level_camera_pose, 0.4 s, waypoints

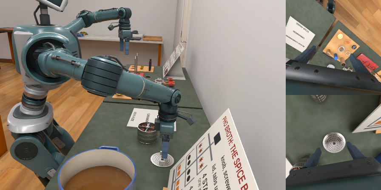R 103 476 700, 0 100 -1, -11 -1 -99, 82. L -101 220 1297, 0 100 0, -32 0 95, 110. Base. Camera 531, 2 36 93, 100 -4 0
R526619425500600499489499401082 L475555574500600500468500595110 B500500500

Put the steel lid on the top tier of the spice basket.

R524628425501600499486499401082
